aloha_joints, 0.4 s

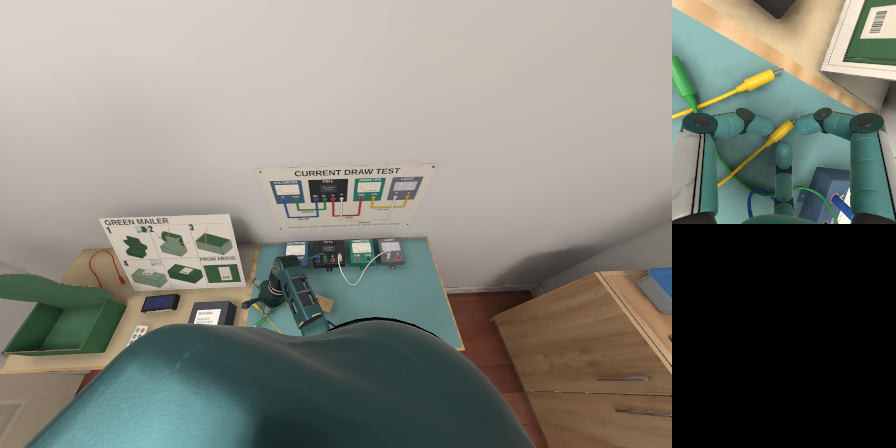R joints -60 10 81 34 -101 23, 195 402 23, -1 53 -85, 86 44 27, 25, tips 0 -21 136, 18 10 137, -18 11 136. Torso joints 762. Base. Head 31 54. Camera 92 38 847, 50 30 -81, 52 -85 0
[-1.051, 0.176, 1.414, 0.590, -1.754, 0.400, 0.17, 0.000, -0.021, 0.136, 0.018, 0.010, 0.137, -0.018, 0.011, 0.136, 0.762, 0.000, 0.000, 0.000, 0.549, 0.949]

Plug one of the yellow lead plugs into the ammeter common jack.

[-1.032, 0.203, 1.320, 0.581, -1.708, 0.347, 0.17, 0.000, -0.021, 0.136, 0.018, 0.011, 0.137, -0.019, 0.011, 0.137, 0.762, 0.000, 0.000, 0.000, 0.548, 0.949]
